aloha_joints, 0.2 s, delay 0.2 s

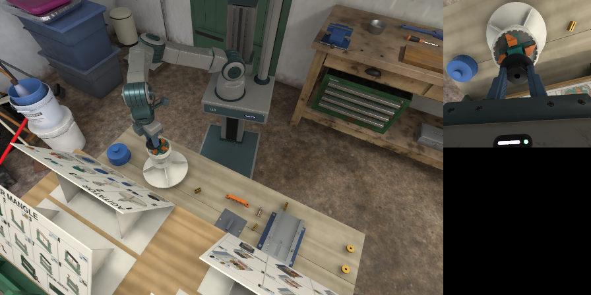R joints 64 68 98 86 112 -98 -128, 573 -186 236, 1 0 -100, 46 89 0, 31. Torso joints 493. Camera 1052 181 956, -57 -13 -81, -24 97 2
[1.122, 1.180, 1.703, 1.501, 1.951, -1.716, -2.228, 0.28, 0.493]

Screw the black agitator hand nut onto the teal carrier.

[1.156, 1.177, 1.718, 1.566, 1.968, -1.706, -2.195, 0.00, 0.493]
